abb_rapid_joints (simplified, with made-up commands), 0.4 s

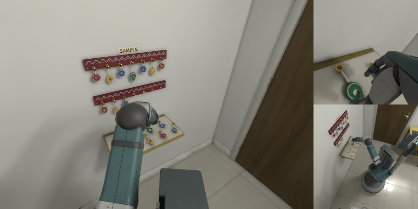R joints 94 41 90 8 30, 42 -682 854, 29 -16 -94, -46 -89 0, 38, tips 16 10 124, 15 83 125, 7 43 74. Torso joints 537. Base. Head -86 32. Camera -54 84 1511, 6 -85 -53, -100 -7 0
MoveAbsJ [94.0,41.4,89.8,7.6,30.2], v10, fine, tool0;
g_MoveTo 37.9;
Set_thumb [15.5,10.2,123.9];
Set_index [15.2,83.0,124.9];
Set_middle [6.5,43.2,74.2];
Set_torso [536.9];
Set_base [0.0,0.0,0.0];
Set_head [-86.0,31.8];

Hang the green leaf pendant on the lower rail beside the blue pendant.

MoveAbsJ [93.4,44.8,89.1,4.9,30.9], v80, fine, tool0;
g_MoveTo 38.0;
Set_thumb [15.3,9.9,123.9];
Set_middle [6.6,43.2,74.3];
Set_head [-85.9,31.8];
